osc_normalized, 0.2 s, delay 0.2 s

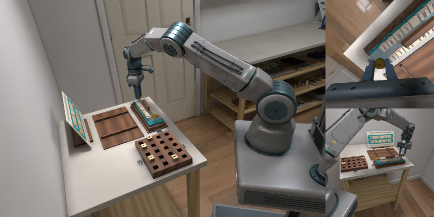R 642 -293 70, 1 0 -100, 1 100 0, 24. Base. Camera 243 714 615, 23 -83 -51, -97 -22 -8

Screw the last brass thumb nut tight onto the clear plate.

[0.005, -0.001, -0.001, 0.004, -0.001, -0.627, 1.00, 0.000, 0.000, 0.000]
